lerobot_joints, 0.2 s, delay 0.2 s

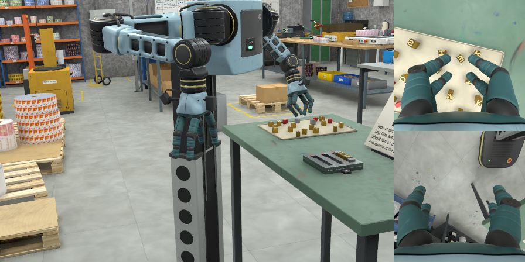R joints 91 147 -102 138 -99 82 82, 149 -481 1071, 0 0 -100, 0 100 0, 112, tips 19 -66 131, 19 66 131, -19 66 131, -19 -66 131. L joints 69 133 -123 119 117 -29 9, 162 467 957, 34 -24 -91, -58 -82 0, 29, tips 19 23 131, 19 -22 131, -19 -22 131, -19 22 131. Torso joints 857. Base. Camera 627 -1361 1369, -46 85 -25, 88 46 -4
{"right_j1.pos": 90.6, "right_j2.pos": 146.5, "right_j3.pos": -102.5, "right_j4.pos": 137.6, "right_j5.pos": -99.4, "right_j6.pos": 82.3, "right_j7.pos": 81.8, "right_grip.pos": 100, "right_thumb_x.pos": 18.6, "right_thumb_y.pos": -65.9, "right_thumb_z.pos": 131.1, "right_index_x.pos": 18.6, "right_index_y.pos": 65.8, "right_index_z.pos": 131.2, "right_middle_x.pos": -18.6, "right_middle_y.pos": 65.7, "right_middle_z.pos": 131.2, "right_ring_x.pos": -18.6, "right_ring_y.pos": -65.8, "right_ring_z.pos": 131.2, "left_j1.pos": 68.7, "left_j2.pos": 133.2, "left_j3.pos": -123.3, "left_j4.pos": 119.3, "left_j5.pos": 117.1, "left_j6.pos": -29.2, "left_j7.pos": 9.0, "left_grip.pos": 26, "left_thumb_x.pos": 18.5, "left_thumb_y.pos": 22.5, "left_thumb_z.pos": 131.1, "left_index_x.pos": 18.6, "left_index_y.pos": -22.4, "left_index_z.pos": 130.9, "left_middle_x.pos": -18.6, "left_middle_y.pos": -22.4, "left_middle_z.pos": 131.1, "left_ring_x.pos": -18.6, "left_ring_y.pos": 22.0, "left_ring_z.pos": 130.9, "t1.pos": 857.1, "forward.pos": 0.0, "left.pos": 0.0, "turn_left.pos": 0.0}

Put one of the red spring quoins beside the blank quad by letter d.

{"right_j1.pos": 90.7, "right_j2.pos": 146.4, "right_j3.pos": -103.4, "right_j4.pos": 137.5, "right_j5.pos": -100.1, "right_j6.pos": 81.7, "right_j7.pos": 81.9, "right_grip.pos": 100, "right_thumb_x.pos": 18.6, "right_thumb_y.pos": -65.8, "right_thumb_z.pos": 131.2, "right_index_x.pos": 18.6, "right_index_y.pos": 65.7, "right_index_z.pos": 131.2, "right_middle_x.pos": -18.6, "right_middle_y.pos": 65.7, "right_middle_z.pos": 131.2, "right_ring_x.pos": -18.6, "right_ring_y.pos": -65.7, "right_ring_z.pos": 131.2, "left_j1.pos": 81.7, "left_j2.pos": 138.4, "left_j3.pos": -129.2, "left_j4.pos": 93.1, "left_j5.pos": 130.8, "left_j6.pos": -47.2, "left_j7.pos": -16.1, "left_grip.pos": 26, "left_thumb_x.pos": 18.5, "left_thumb_y.pos": 23.0, "left_thumb_z.pos": 131.0, "left_index_x.pos": 18.6, "left_index_y.pos": -22.5, "left_index_z.pos": 130.8, "left_middle_x.pos": -18.6, "left_middle_y.pos": -21.9, "left_middle_z.pos": 131.1, "left_ring_x.pos": -18.6, "left_ring_y.pos": 22.3, "left_ring_z.pos": 131.0, "t1.pos": 861.4, "forward.pos": -0.1, "left.pos": -0.1, "turn_left.pos": 0.0}
